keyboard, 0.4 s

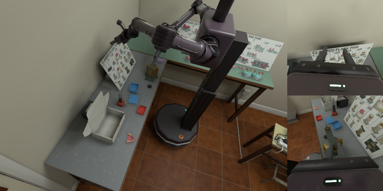R 176 857 1124, -45 59 -67, -83 0 56, 14. L -157 651 1004, -66 64 39, 51 0 86, 52. Base. Camera 1039, 7 78 62, 100 -8 0

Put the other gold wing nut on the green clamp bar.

R> a1 f6 x14
